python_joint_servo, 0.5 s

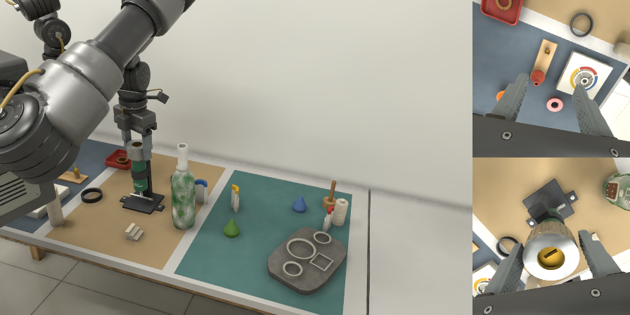R joints 122 0 -128 115 -43 15 -159, 435 -54 181, 1 0 -100, -2 -100 0, 66. L joints 120 28 -107 134 -70 17 132, 393 178 250, 0 0 -100, -90 -44 0, 55. Torso joints 689. Base. Camera -172 -768 710, 72 47 -51, 58 -82 5
right.servo_j([2.133, -0.002, -2.242, 2.009, -0.759, 0.255, -2.767])
right.gripper.move(0.066)
left.servo_j([2.086, 0.481, -1.861, 2.338, -1.224, 0.297, 2.299])
left.gripper.move(0.055)
torso.move(0.689)
base.move(0.000, 0.000, 0.000)

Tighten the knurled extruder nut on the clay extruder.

right.servo_j([2.131, -0.001, -2.242, 2.007, -0.759, 0.255, -2.764])
right.gripper.move(0.028)
